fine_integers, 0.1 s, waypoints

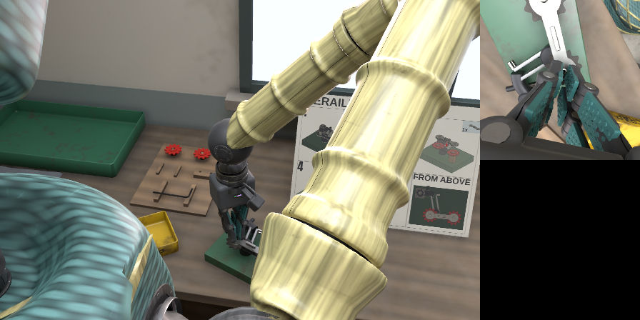R 582 -115 95, 0 0 -100, -54 84 0, 7. Camera -182 -251 897, 77 12 -62, 15 -99 -1
58171,-11505,9538,8820,-30113,63,651

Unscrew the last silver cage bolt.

57714,-11182,9338,15463,-27288,5,0
